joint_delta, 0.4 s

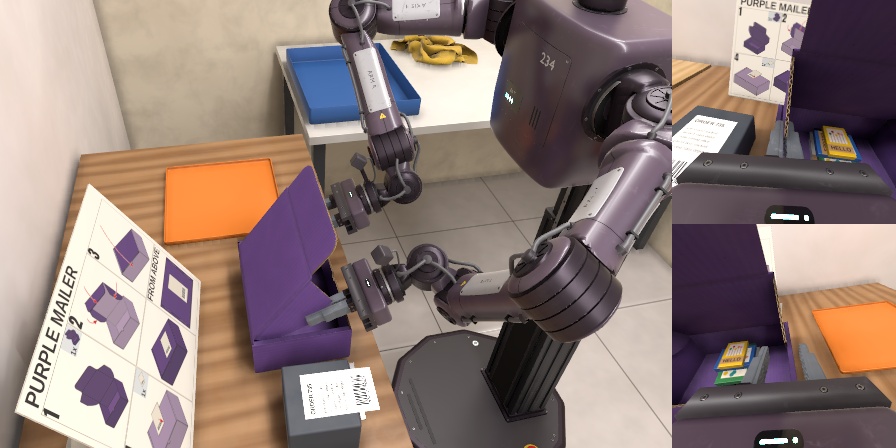R joints 86 22 -128 114 -32 -87 -21, 508 -62 118, 93 -2 -36, -3 -100 -3, 42. L joints 78 39 -142 111 69 -65 -111, 538 167 114, 94 3 -34, 5 -100 3, 2. Torso joints 815. Base. Camera 654 729 816, -19 -73 -65, -97 23 3

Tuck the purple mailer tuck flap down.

R690536385623513678523500 L501504503502489501503499 T499 B500500500
